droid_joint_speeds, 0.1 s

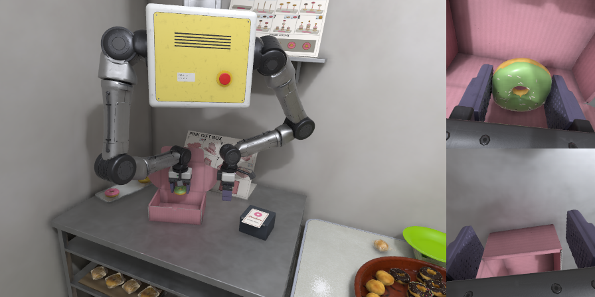R joints 28 40 -108 119 17 -75 23, 134 -146 139, 0 0 -100, -97 23 0, 94. L joints -14 8 -41 102 -6 -81 29, 232 49 107, 10 -2 -99, 23 97 1, 58. Torso joints 695. Base. Camera -911 87 722, 92 -18 -34, -17 -98 5

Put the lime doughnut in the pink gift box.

[0.00, 0.00, 0.00, 0.00, 0.00, 0.00, 0.00, 0.00, 0.00, 0.00, 0.00, 0.00, 0.00, 0.00, 0.00, 0.39, 0.000, 0.000, 0.000, 0.00]
